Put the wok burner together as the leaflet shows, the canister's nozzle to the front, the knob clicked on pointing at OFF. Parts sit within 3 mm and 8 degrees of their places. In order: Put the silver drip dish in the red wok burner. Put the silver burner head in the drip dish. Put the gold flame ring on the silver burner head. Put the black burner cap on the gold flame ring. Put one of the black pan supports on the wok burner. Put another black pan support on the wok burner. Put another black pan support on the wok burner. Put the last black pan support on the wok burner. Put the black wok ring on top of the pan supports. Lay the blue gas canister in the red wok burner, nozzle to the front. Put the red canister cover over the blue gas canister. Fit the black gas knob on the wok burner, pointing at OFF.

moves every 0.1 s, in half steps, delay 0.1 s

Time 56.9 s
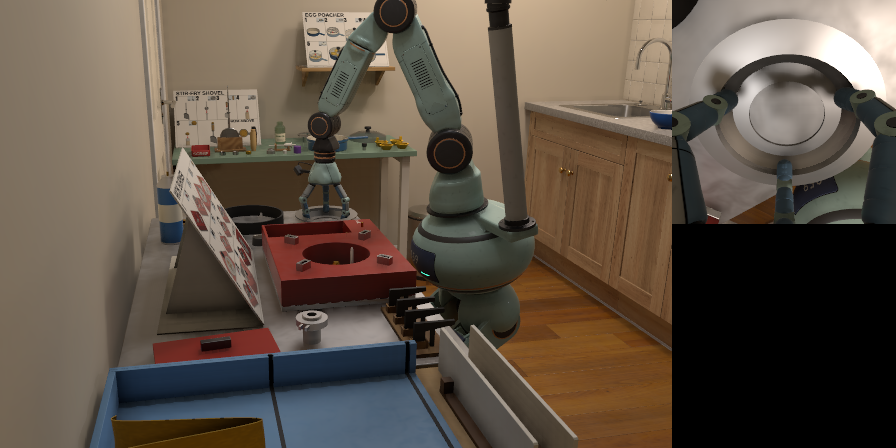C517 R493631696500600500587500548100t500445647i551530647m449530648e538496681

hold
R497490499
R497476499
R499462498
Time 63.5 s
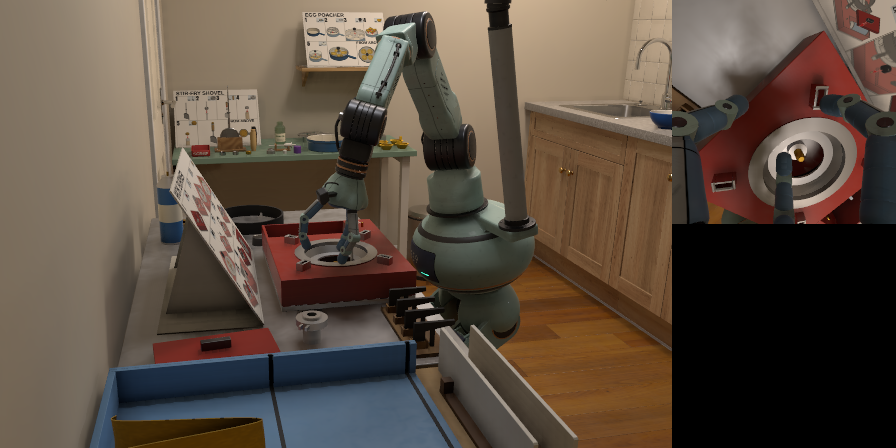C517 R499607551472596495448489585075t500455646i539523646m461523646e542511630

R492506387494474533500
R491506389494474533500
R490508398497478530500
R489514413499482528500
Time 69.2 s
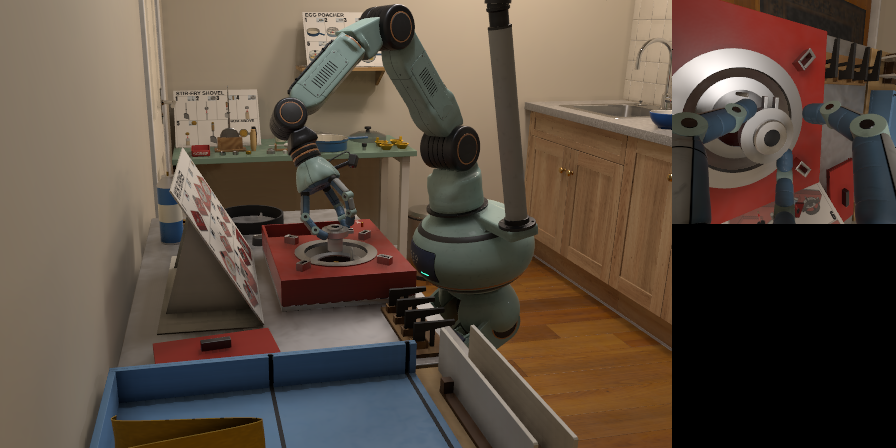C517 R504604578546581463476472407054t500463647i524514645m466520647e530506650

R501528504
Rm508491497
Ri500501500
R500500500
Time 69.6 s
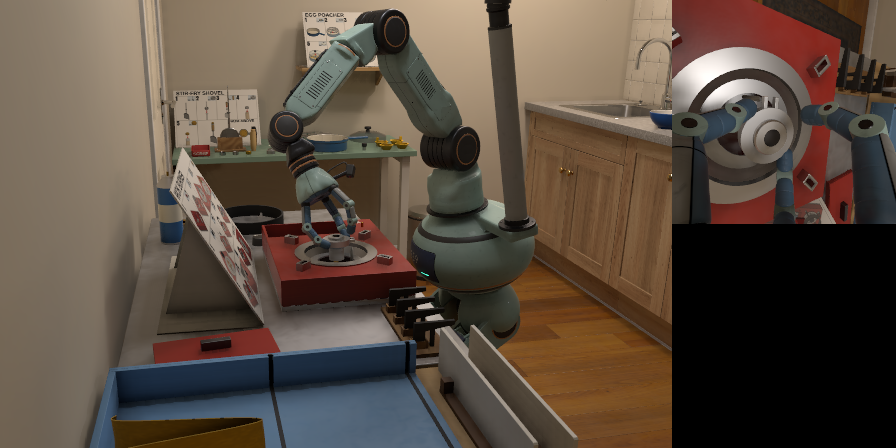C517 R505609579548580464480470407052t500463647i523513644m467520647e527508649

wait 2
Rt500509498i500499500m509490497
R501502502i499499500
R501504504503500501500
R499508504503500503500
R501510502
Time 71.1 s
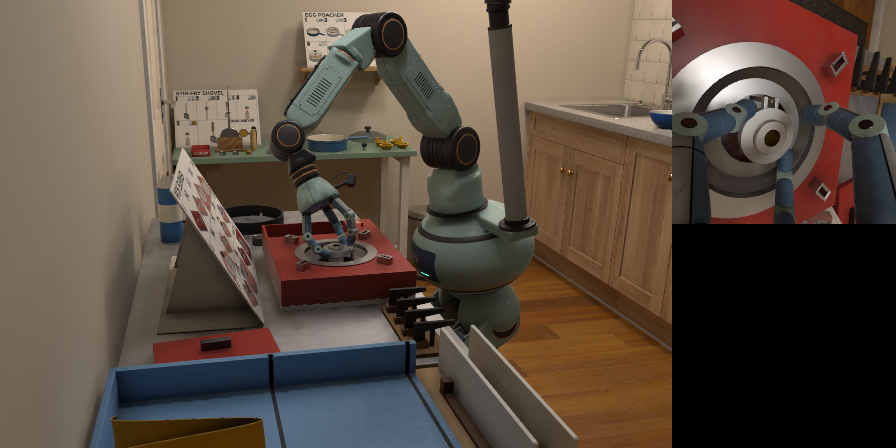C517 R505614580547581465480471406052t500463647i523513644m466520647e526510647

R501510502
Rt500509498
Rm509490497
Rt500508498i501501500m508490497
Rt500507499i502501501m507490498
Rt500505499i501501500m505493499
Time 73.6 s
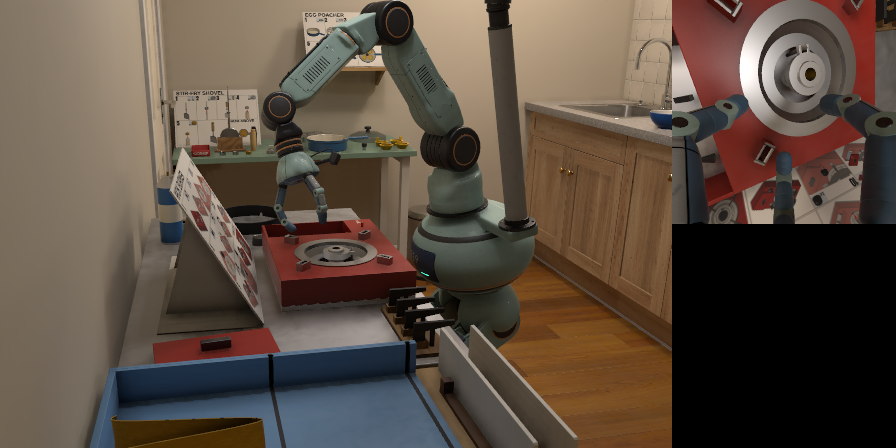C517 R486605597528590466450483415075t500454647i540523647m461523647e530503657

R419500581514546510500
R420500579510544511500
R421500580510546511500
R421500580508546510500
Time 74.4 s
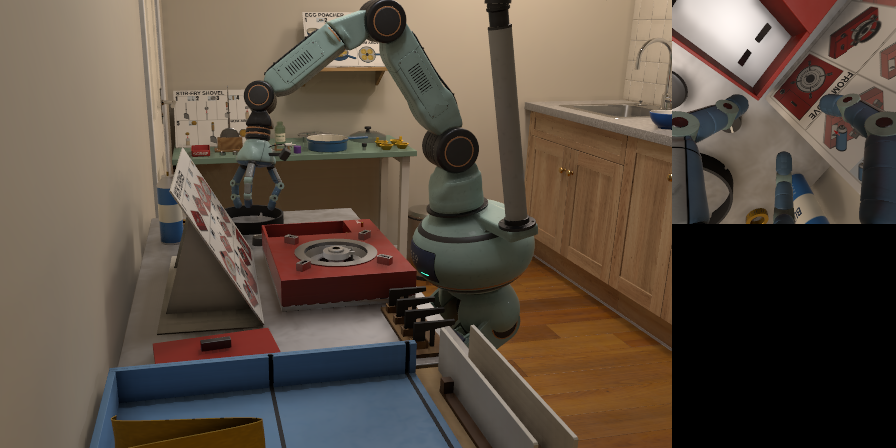C517 R449605632491594469408479466075t500454647i540523647m461523647e528502668

R420502579496546514500
R419502581494546513500
R420502579492546513500
R419502581490546514500
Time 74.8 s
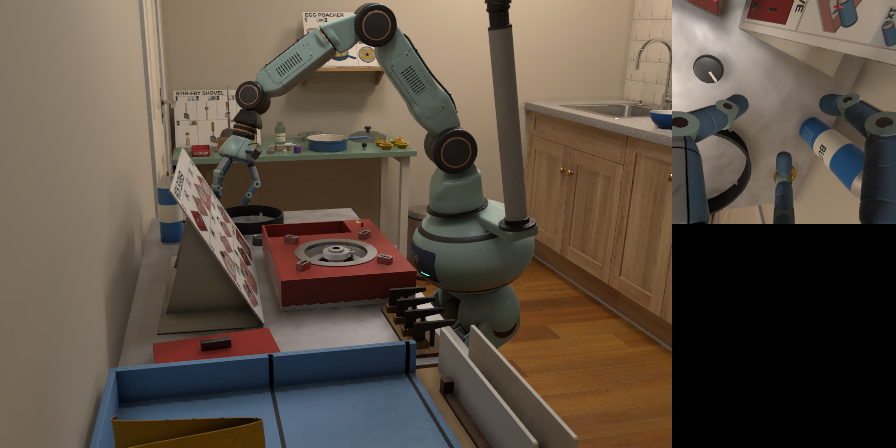C517 R431606650472592471404471499075t500454647i540523647m461523647e524504673

R419502581488546514500
R419502581484544516500
R420504579482542514500
R420510579480544515500
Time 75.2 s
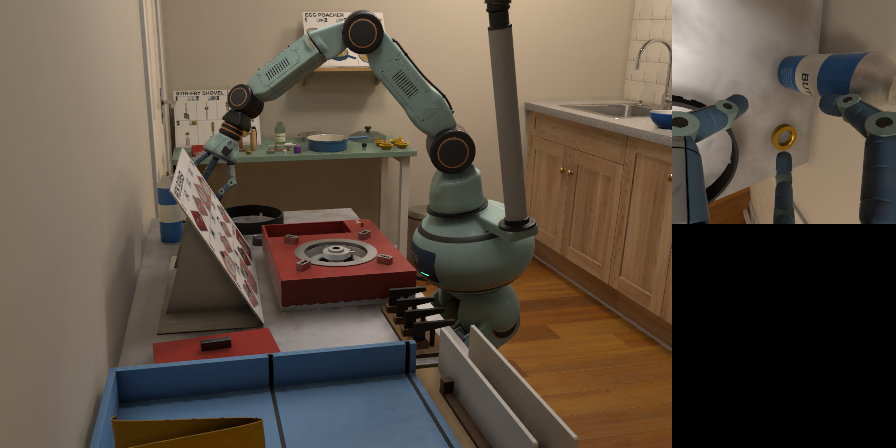C517 R415605665456586473412464530075t500454647i540523647m461523647e517508678

R423520574478544518500
R436542561476540518500
R453560543480532515500
R469558521488520508500
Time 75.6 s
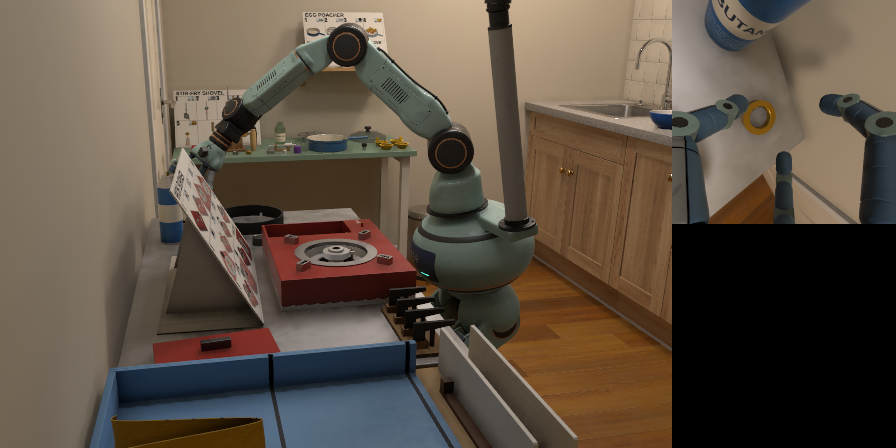C517 R397612682438575476432464564075t500454647i540523647m461523647e509516684

R481542506495510504500
R491520499
hold
hold
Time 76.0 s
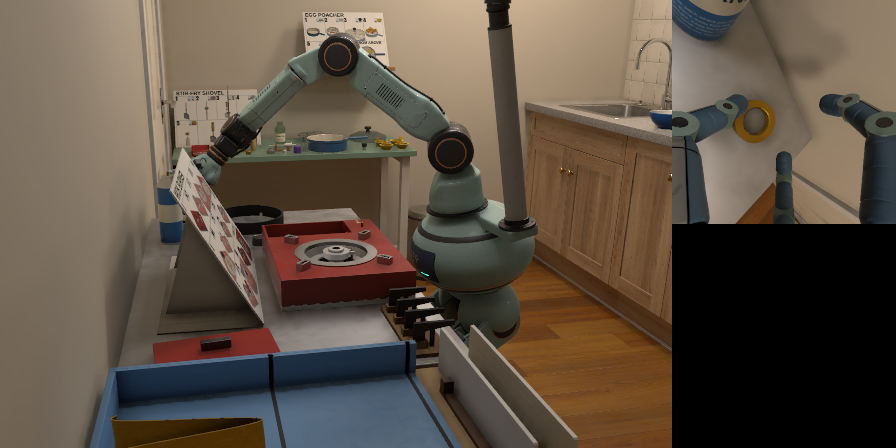C517 R393619683435572478438465570075t500454647i540523647m461523647e503522686

hold
R500516500
R500530500
R494538500
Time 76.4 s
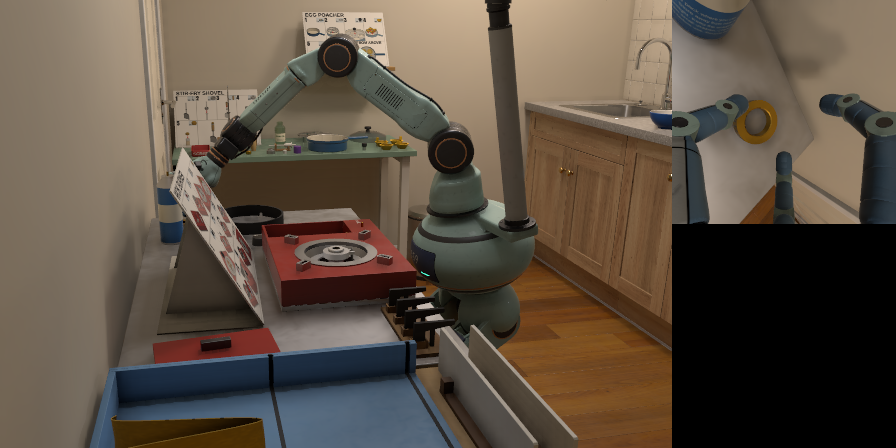C517 R394621683435572478438465570075t500454647i540523647m461523647e503523686

R489540497
R486534496
R486528496
R491514497
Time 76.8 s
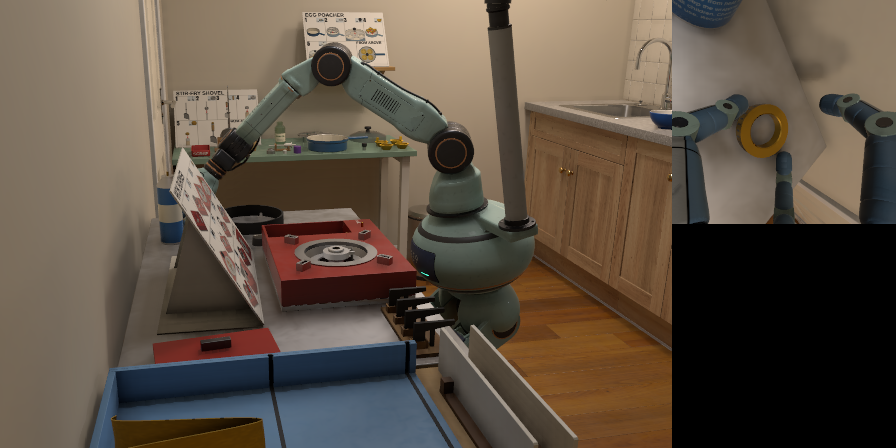C517 R391629683435572478438465570075t500454647i540523647m461523647e499528686

hold
hold
Rt500505500i491495500m509495500
hold
Rt500505500i495497500m505497500
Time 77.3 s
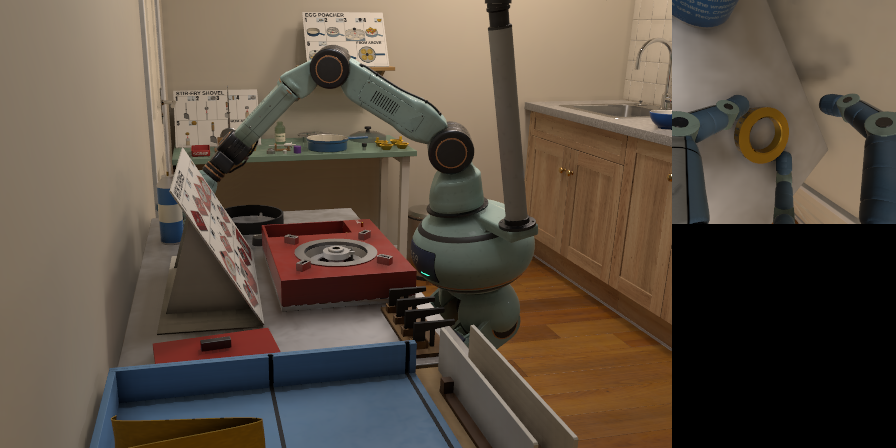C517 R390630682435572477438466570071t500456647i538522647m462522647e498530686

Rt500502500i496498500m500500499
Rt500505499i494497498m507495498
Rt500510498i488493496m514491496
R500500500t500514496i485491494m519488493
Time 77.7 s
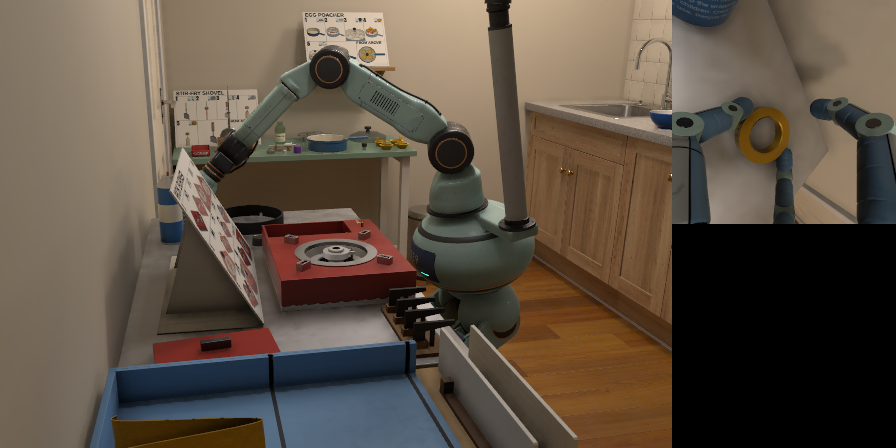C517 R390630682435572478438465570060t500460647i530517647m467520647e498530686

Rm516488494
Rt500516496i492496497m515486494
Rt500514497i498499500m511484496
Rt500513497i501501501m509484496
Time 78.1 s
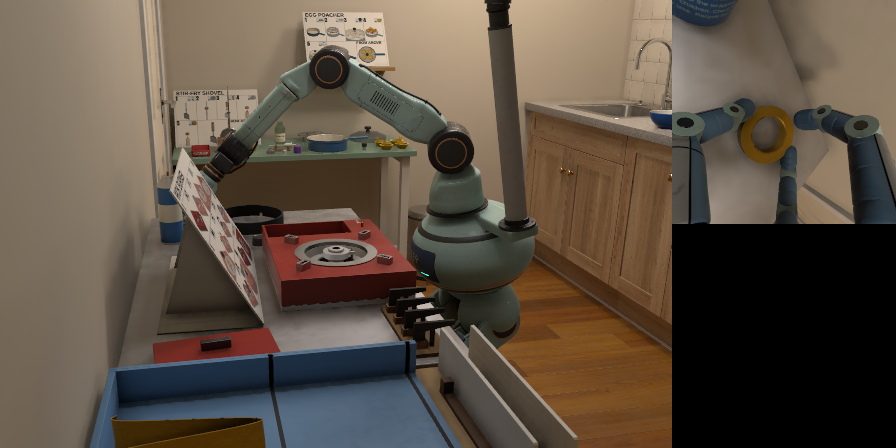C517 R390630682435572478438465570045t500461646i517509641m473522646e498530686

R500490500t500510498i504502502m506485497
R500476500t500508499i506503503m504486498
R505454496500496500500t500507499i506504503m503488498
R513430489501492497500i505503502m504490498
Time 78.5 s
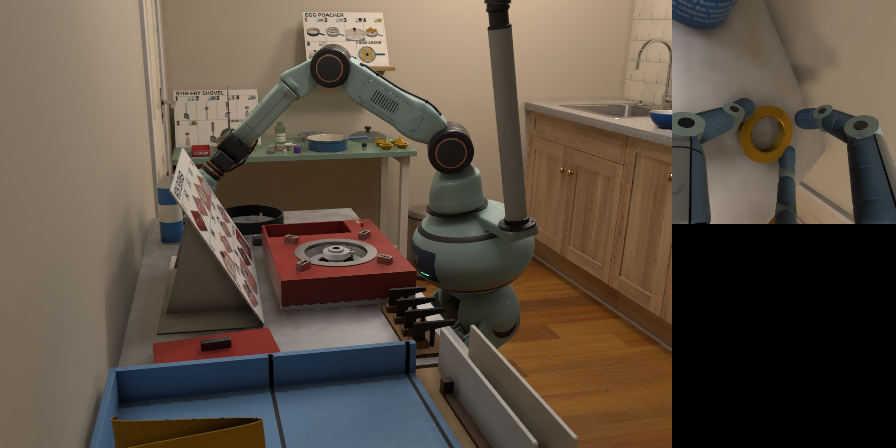C517 R390628682434572478438465570048t500461647i519511643m471520647e498529686

R527418474503486495500t500508498m505491498
R546420453506478492500i501500500m507491497
R564438437506472492500t500510498i498499499m509489497
R575462427506472492500t500511498i497498499m510488497
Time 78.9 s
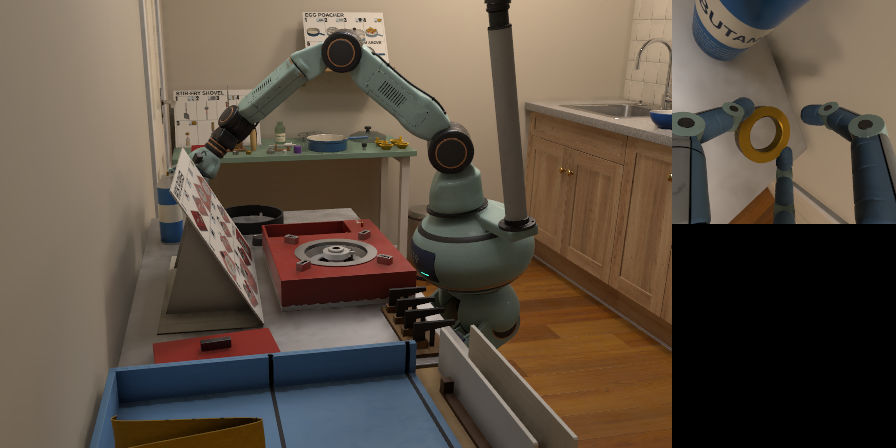C517 R396612677439575473430466562053t500460647i523513645m468519647e507518684

R582478423504472492500i496498499m511488496
R583490420504474492500i498499499
R583494420502474493500t500510498i500500499m510489496
R583494420503472495500t500509498i502501501m508490497
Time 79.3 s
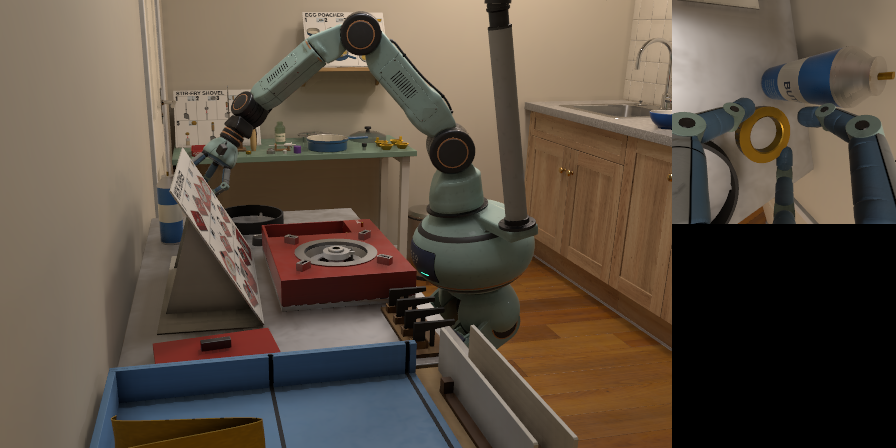C517 R414606660449579465417467545050t500461647i520511644m468519647e518508678

R583494420501472496500t500508498i503502501m507490497
R583496420501474496500
R585496418499474496500m507491498
R585494418499472496500m508490497
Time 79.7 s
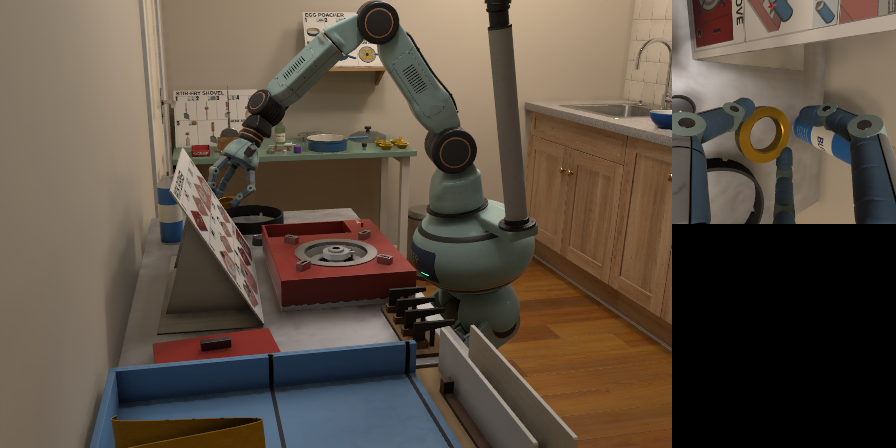C517 R433605643459580457409469528052t500461647i522513644m468519647e527502674

R583494420499472496500t500510497i498499499m510489496
R585496420497472497500i497498499m511488496
R583496420495474497500t500511498
R583494420495474497500i497498499m512487495
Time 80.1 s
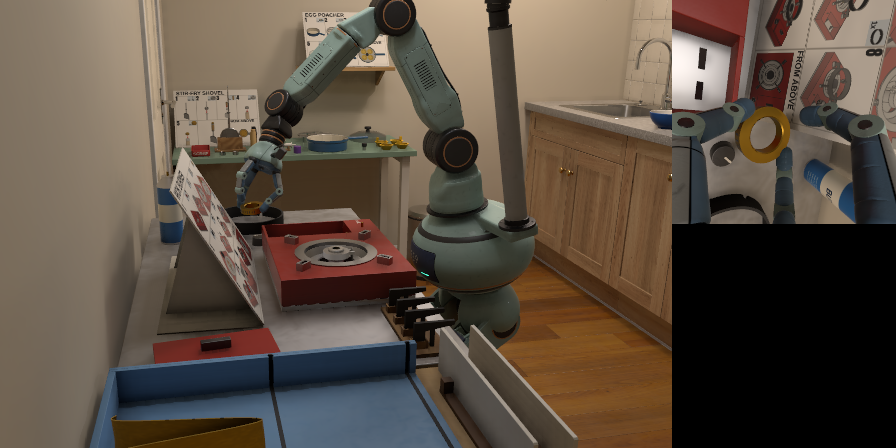C517 R452604625470581449405470510051t500461646i521512644m468519647e535497671

R583494418496472499500t500511498
R581496421496474499500i499500500m511488496
R583496420494474500500t500510498i501501501m510489497
R582496423492474501500i503501501m509489497
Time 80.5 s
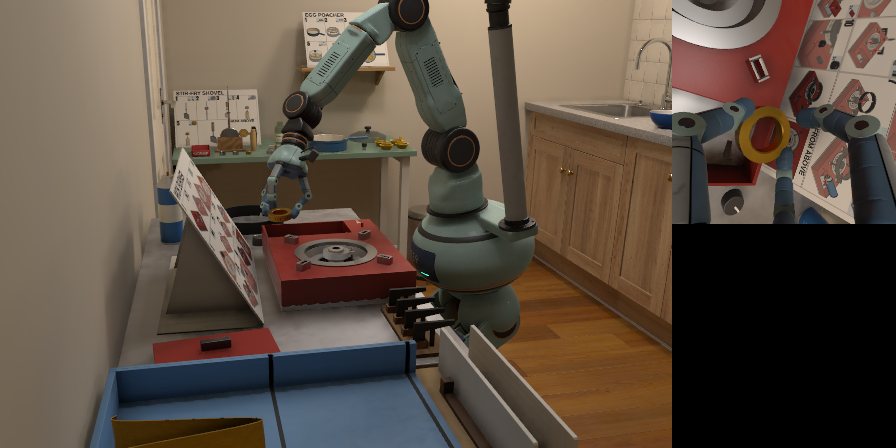C517 R471603608481579442405471492049t500461647i519511643m469519647e542495669

R581494421492474501500t500509498i503501501m508490497
R583494418492474502500t500508498i503502501m507490498
R580498423490476503500
R573504432490478503500i501501500m508490497
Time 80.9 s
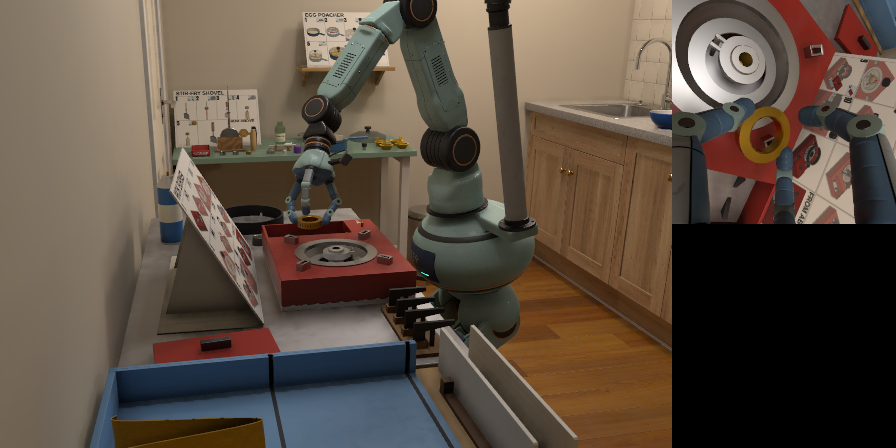C517 R489602591491576435408468475051t500461647i521512644m468519647e546494667

R553514449492482501500t500509498m509490497
R530524469496490499500i499499500m510490497
R512522486498496501500t500510497i498499499m511489496
R503510497
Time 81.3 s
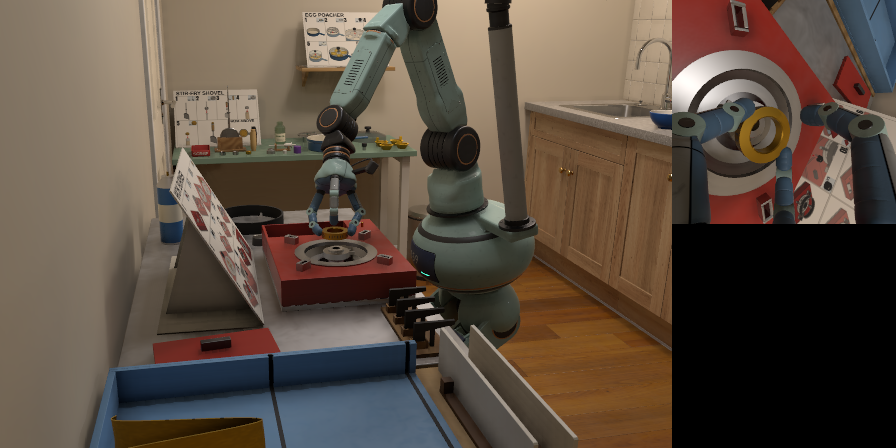C517 R502605579498572431412466466052t500461647i522513644m468519647e544495663

Rt500510498
hold
R500500500i499499500m511488496
Rt500511498
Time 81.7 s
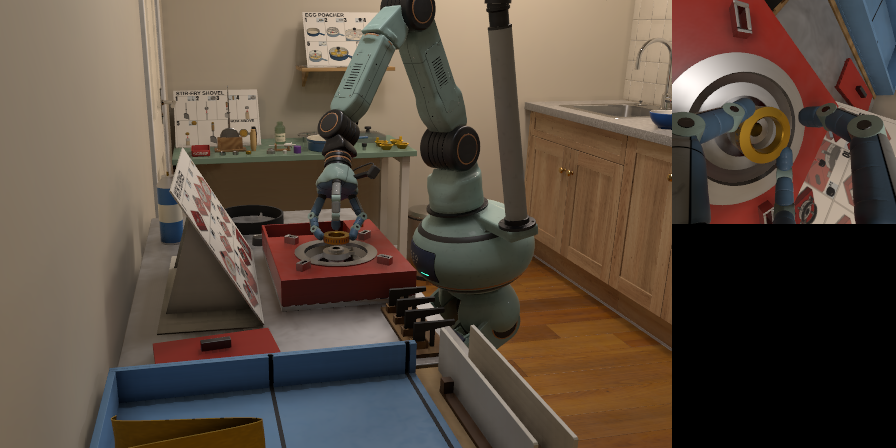C517 R502606579498572431413465466051t500461647i521512643m468519647e544496662

hold
R500502500t500510498i500500501m510489497
R500506500502500499500t500509498i501501501m509489497
R499510498t500508498i502501501m508490497
R499510498502500499500i503501500
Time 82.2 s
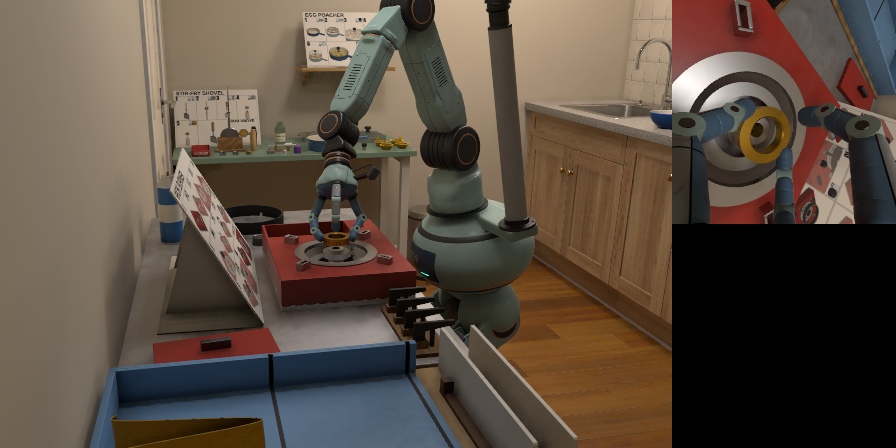C517 R502607579499573431413466465050t500461647i520512644m468519647e543496662

R500510500502500499500t500507499i503502501m507491498
R500510500502500499500
R500510500t500508498i499500500m509490497
R500510500t500509498
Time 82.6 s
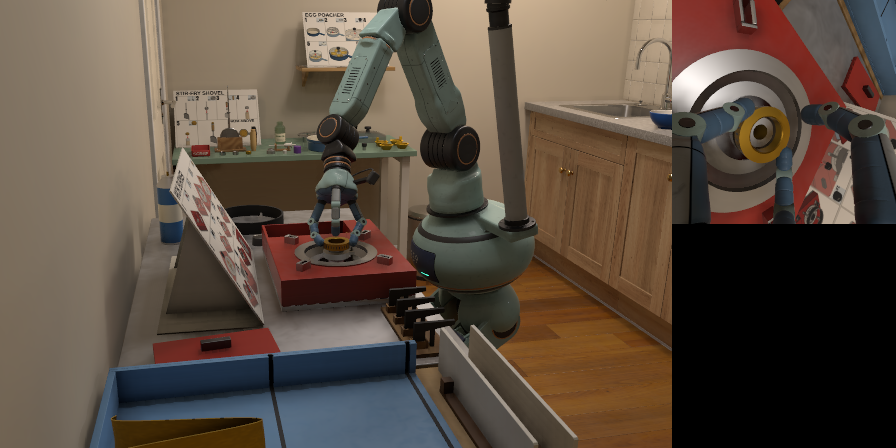C517 R502609578499573432413466465053t500461647i523513645m468519647e542497660

R500510500
R500508500
hold
Rt500508498i501500500m508491497
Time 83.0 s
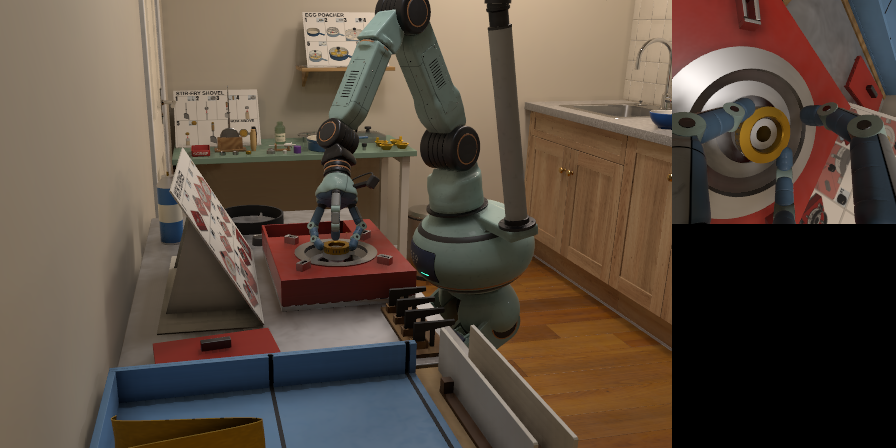C517 R502611578499573432413466465052t500461647i522513645m468519647e540498659

hold
Rt500507498m507492498
Rt500504499m503496499
Rt500500501i499500500m499500500
Rt500498500i501501500m498501500
Rt500496500i504502500m496502500
R500502500t500492499i513508501m493503500
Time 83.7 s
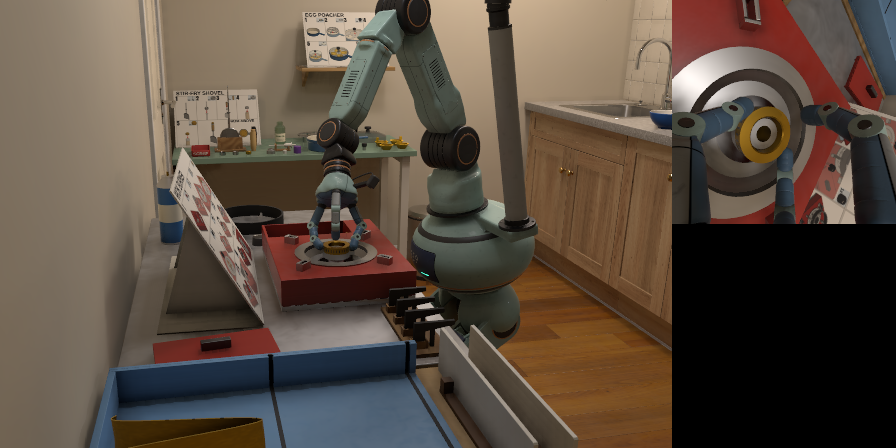C517 R502611578499573432413466465054t500459647i523513645m467520647e540498659

Rt500494500i513508502
Rt500498500i511506502m497501500
Rt500503500i506503501
Rt500503500
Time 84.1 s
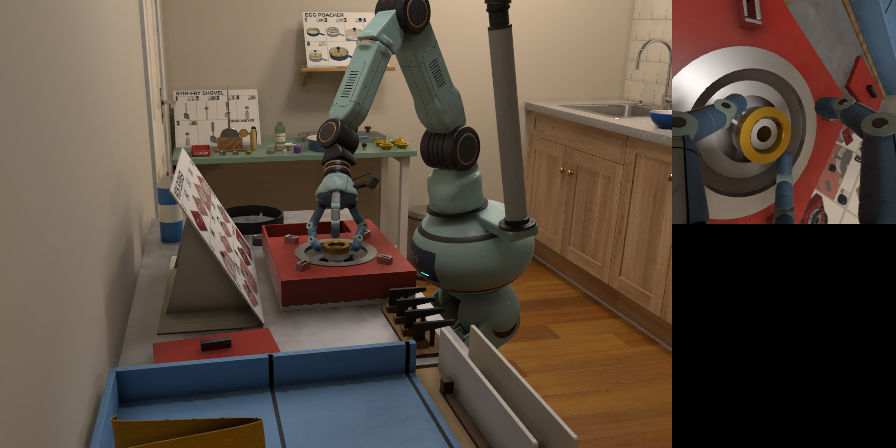C517 R502612578499573432413466465073t500453647i535521646m461523647e540498659

hold
hold
R500490500
R500478500
R500466500
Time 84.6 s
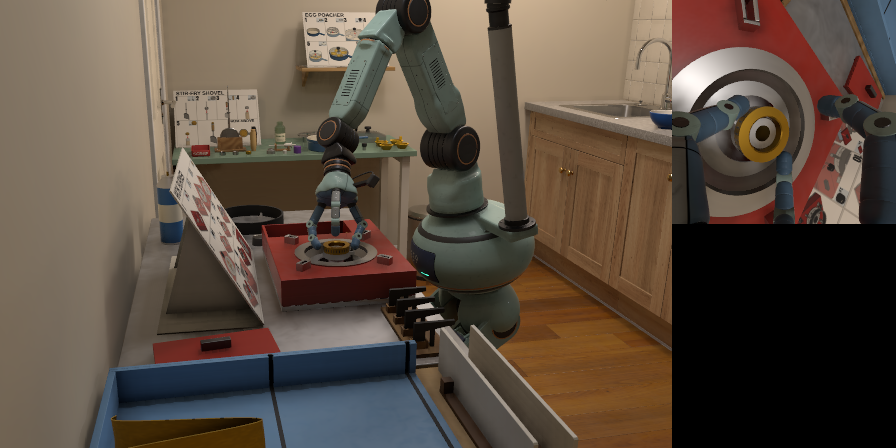C517 R502610578499573432413466465073t500455647i538522647m461523647e541497660

R500462500
R500466500
R500474500
R500486500
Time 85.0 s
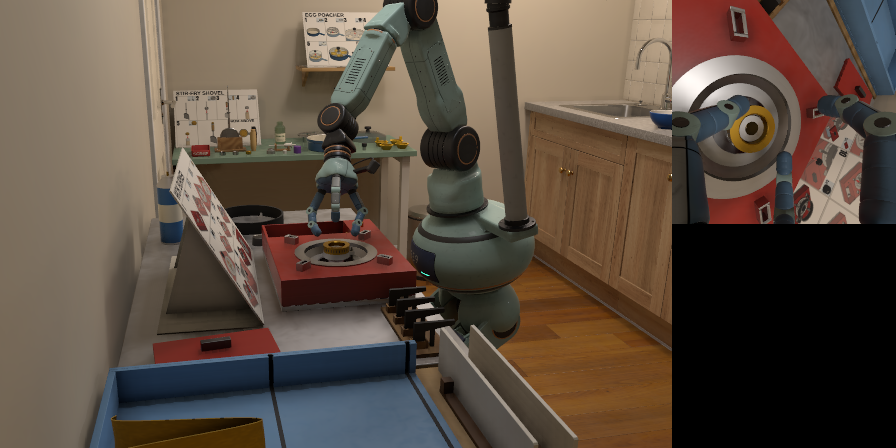C517 R502603578499573432413466465073t500456647i538522647m461523647e545495663

hold
hold
hold
B498503500
B494509500
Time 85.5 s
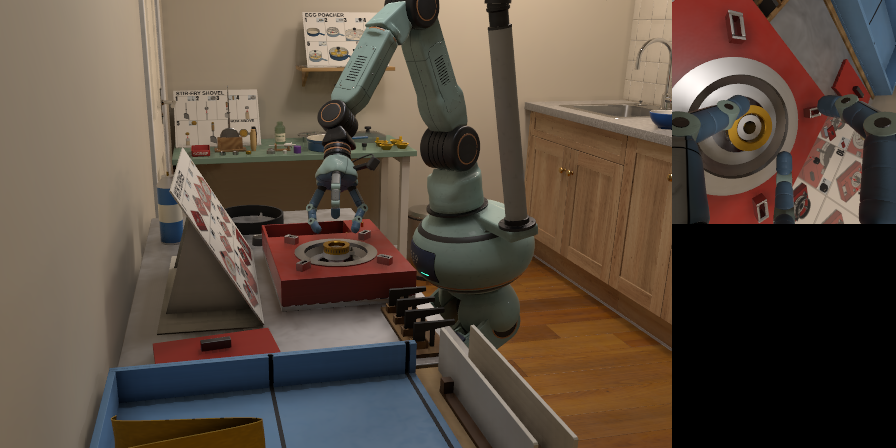C517 R502601578499573432413466465073t500456647i538522647m461523647e546494664

B489515500
R503500497 B485520499
B482525499
B479529499
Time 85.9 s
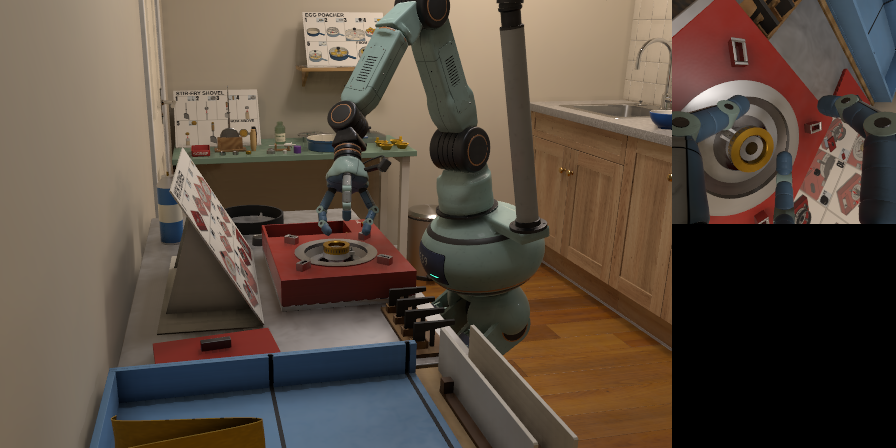C517 R509601574499573432412466465073t500456647i538522647m461523647e552494660

B477532499
B475534499
B475535499
B475535499
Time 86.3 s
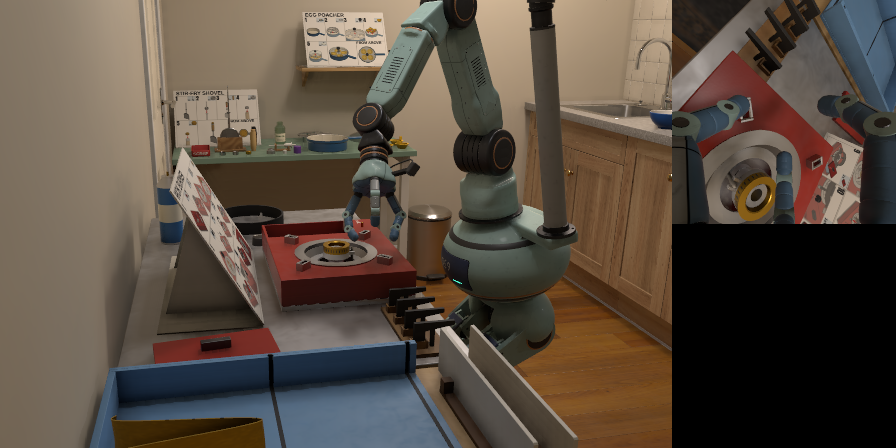C517 R523602563499573432412466465073t500456647i538522647m461523647e566494650

B476534499
B478531499
B480527499
B483523500
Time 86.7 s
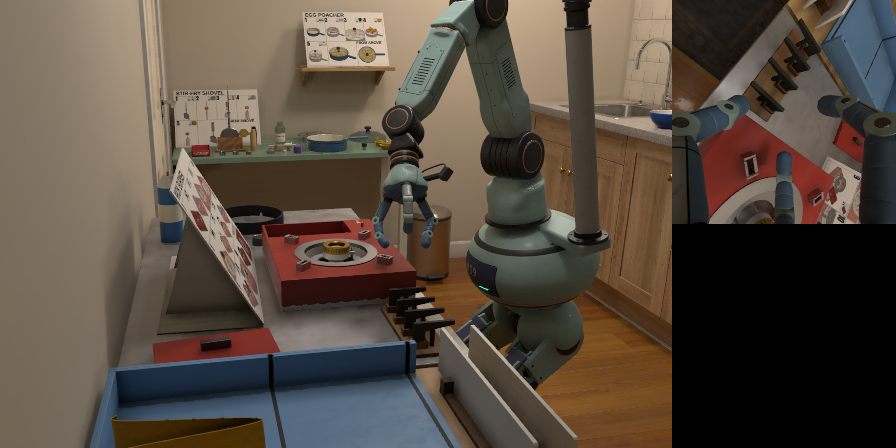C517 R537602553498573432412466466073t500456647i538522647m461523647e580494640

B487518500
B491512500
B495506499
hold
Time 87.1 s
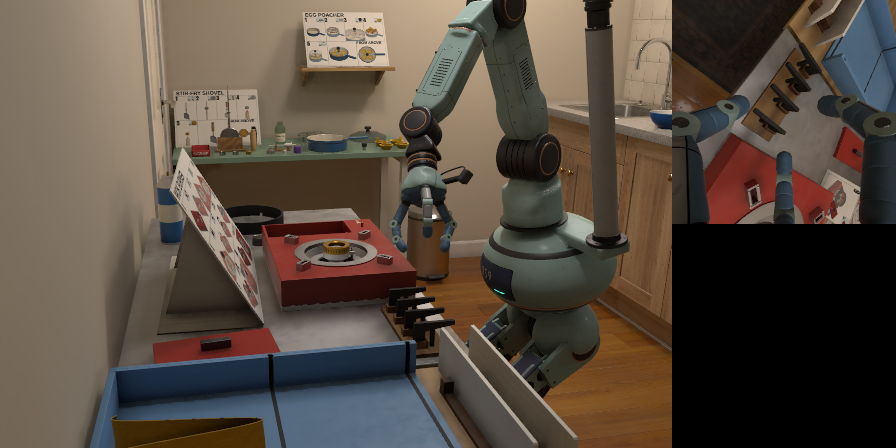C517 R544602548498574432412466466073t500456647i538522647m461523647e589494634

hold
hold
hold
hold
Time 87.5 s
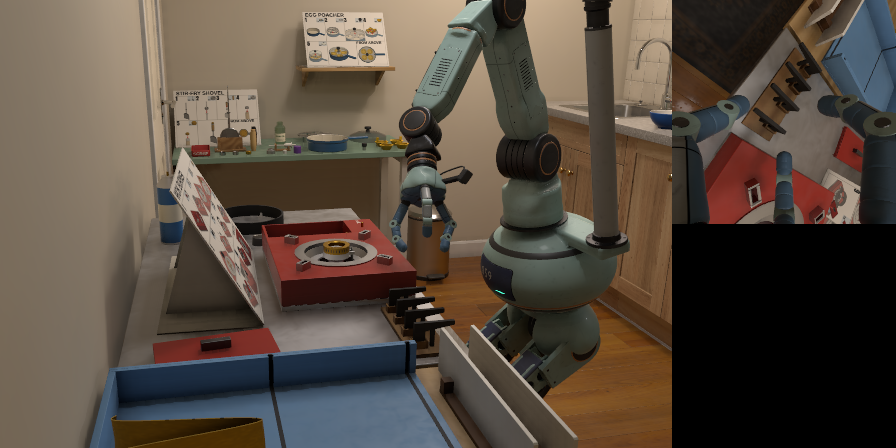C517 R544602548498573432412466466073t500456647i538522647m461523647e589494634

R492500515502504499500t500498500i503502500m498501500
R481500532502508499500
R469502554504514499500
R459504574506520498500
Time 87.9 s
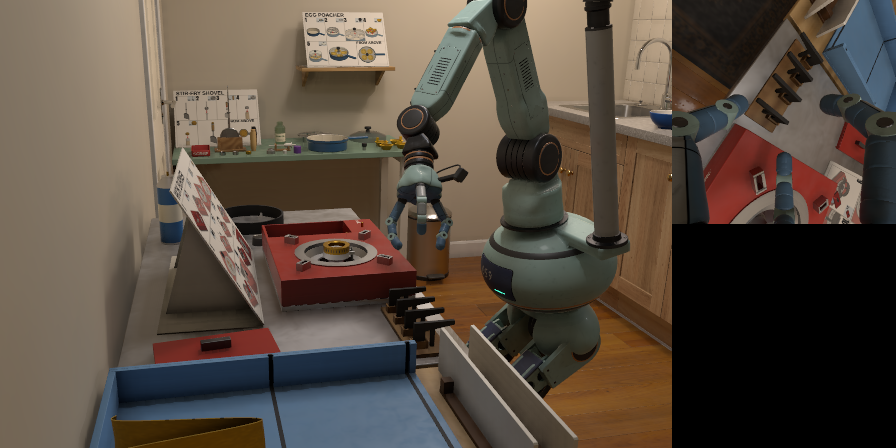C517 R541602553496574433411467469076t500454647i540523647m460524647e590494635

R449502590508524498500
R444502598508526499500
R441504601506526500500
R441504603506528500500
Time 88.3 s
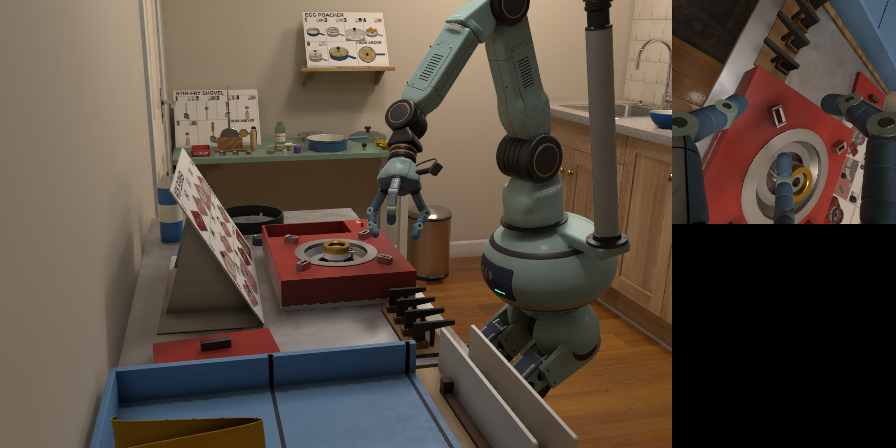C517 R530602573485577438406469484077t500454647i541523647m459524647e592492640

R443504603506528500500
R443504603504528501500
R441506601504528501500
R441506601503528501500
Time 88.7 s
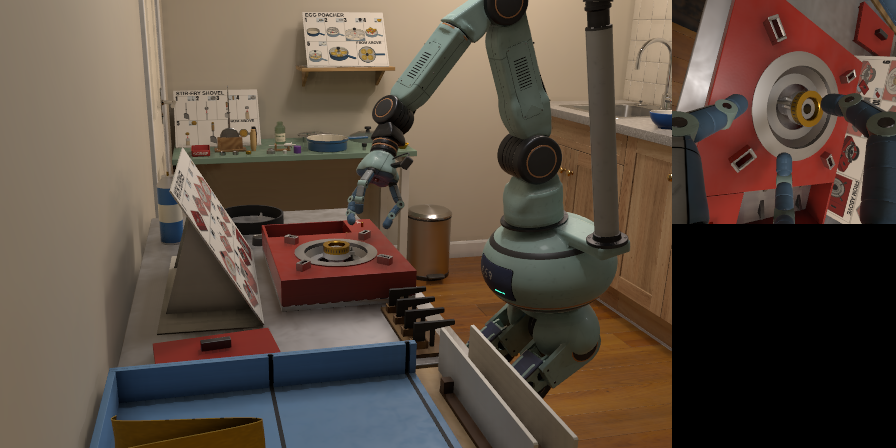C517 R517603595473579444405470503077t500454647i541524647m459524647e593492643

R441506601503528501500
R442504601501528504500
R441504601501530504500
R441504601499528504500
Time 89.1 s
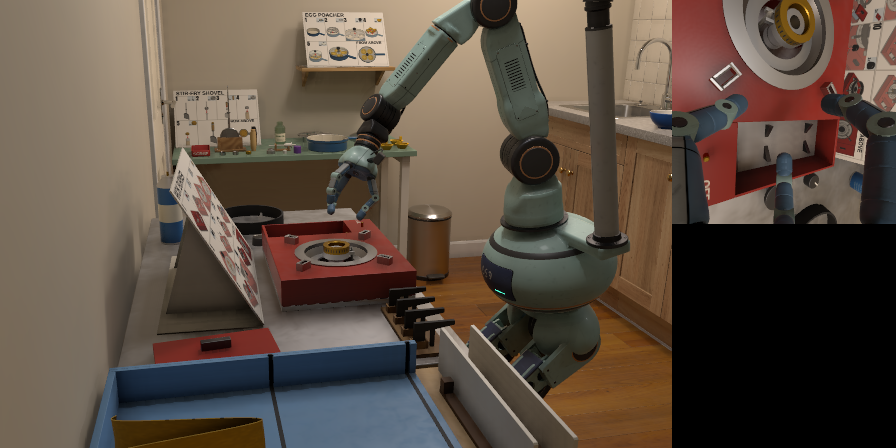C517 R503604618462578451408469522077t500454647i541524647m459524647e589493645

R441506601499528504500
R441506603497528505500
R442512601496528506500
R445522596496530508500
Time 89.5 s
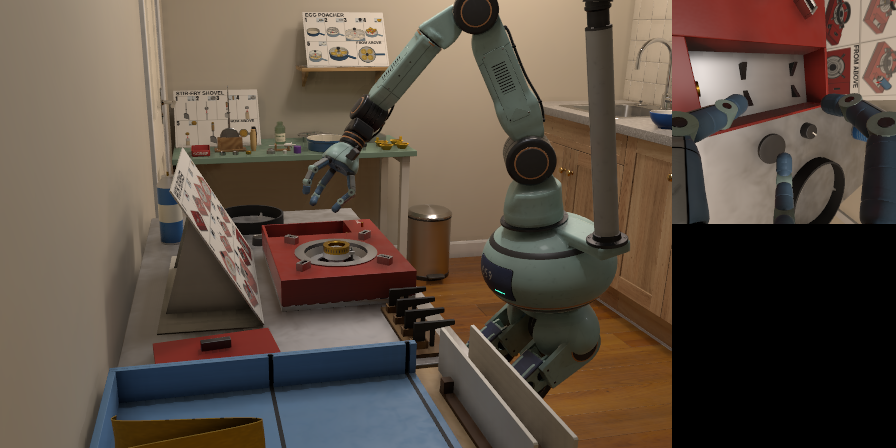C517 R490605640450576458415467541077t500454647i541524647m459524647e581496650

R453542576496528508500
R465560554496524506500
R475558527497514505500
R484542507501506502500
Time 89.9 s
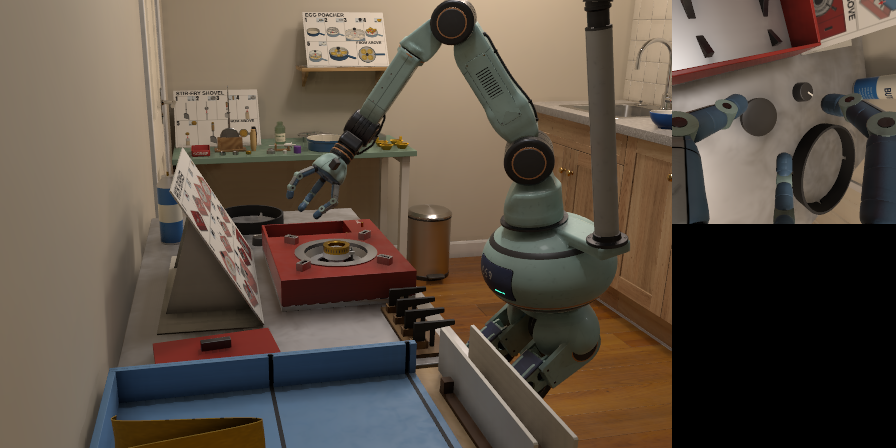C517 R480615655440572465425466557077t500454647i541524647m459524647e570502656

R491520499501504502500
hold
R500500500500500500500
hold
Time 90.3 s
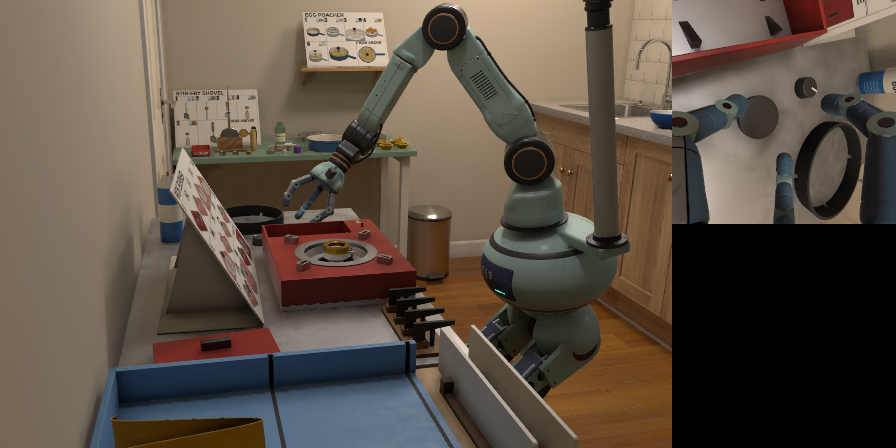C517 R478619655439572467427465559077t500454647i541524647m459524647e566505657

hold
R497514497
R494528494
R487536492
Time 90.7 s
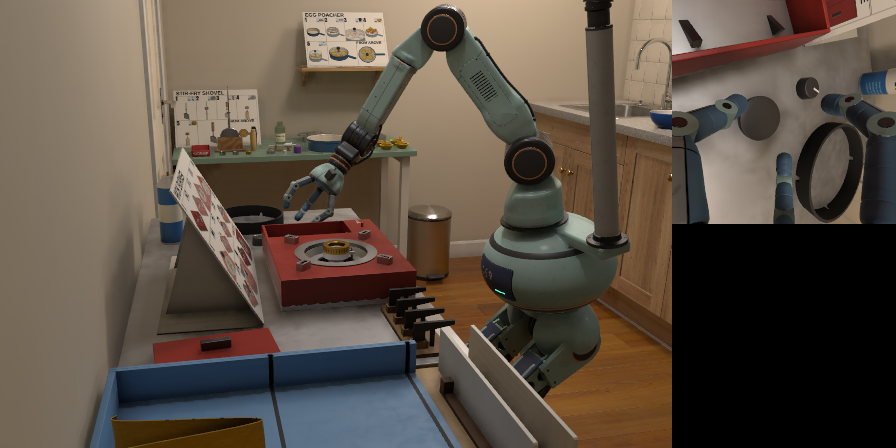C517 R478620655439572466427465558077t500454647i541524647m459524647e565506657

R484538490
R486536490
R487528492
R492514496
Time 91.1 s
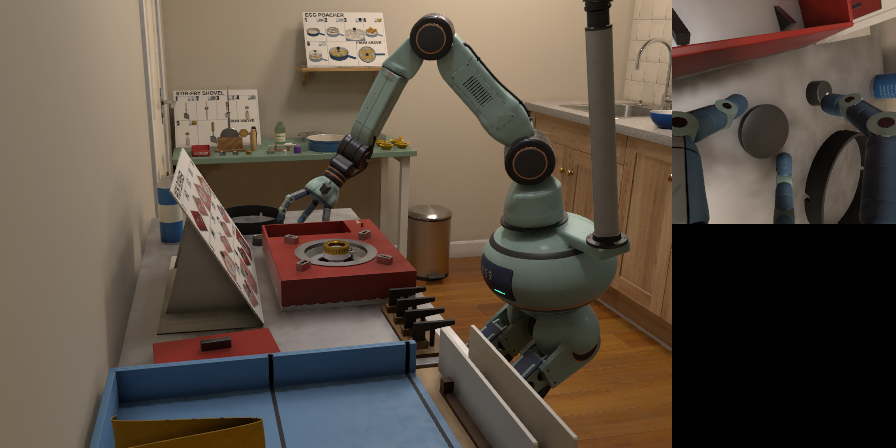C517 R475628653439572466427465558077t500454647i541524647m459524647e558511657

hold
R500500500
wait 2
Rt500499500
Rt500510500i491494500m509494500
Rt500505499i494496499m506496499
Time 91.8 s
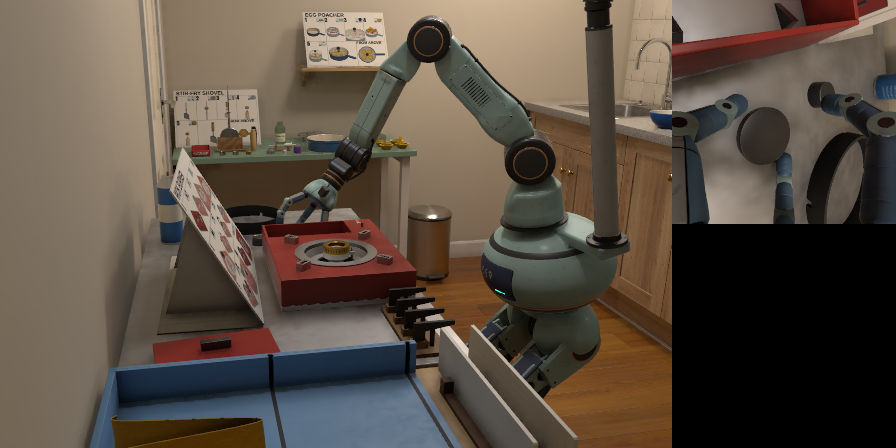C517 R474629652439572466427465558077t500454647i541524647m459524647e557512657

Rt500511498i487492497m513492497
Rt500513496i483491495m517490494
Ri486492496m516491495
Rt500516497i489494498m515488496
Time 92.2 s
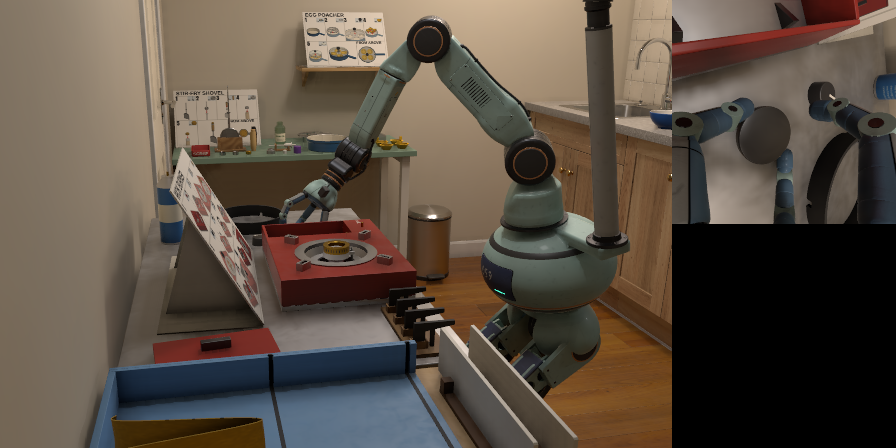C517 R474630652439572466427465559057t500461646i527516644m467521646e557512657

Rm513485496
Rt500514497i498499500m511483496
Rt500511498i502501501m508484497
Rt500508498i507504502m505486498
